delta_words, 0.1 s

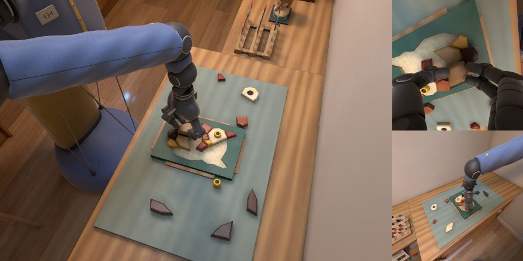R -35 831 565, 0 100 1, -71 -1 70, 31, tips 0 -28 159, 15 26 160, -15 26 161. Base. Camera 893, 0 83 56, 100 0 0

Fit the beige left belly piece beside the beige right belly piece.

R down 4 tipaway 0 close 15t500505498i500496498m500495498 B500500500
